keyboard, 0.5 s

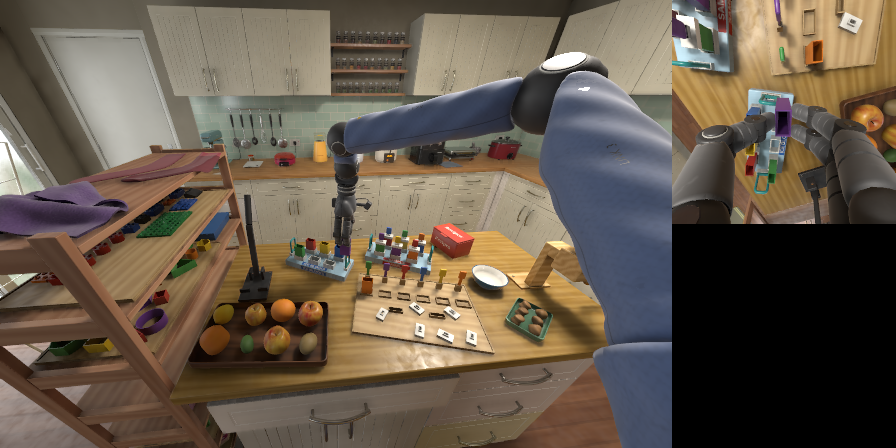R 35 454 683, 1 100 -3, -33 -2 -95, 16, tips 0 -21 176, 15 17 178, -15 18 178. Base. Head -5 30. Camera 641, 0 50 87, 100 0 0

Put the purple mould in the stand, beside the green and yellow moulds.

> a105 f32 w48 e3 x15
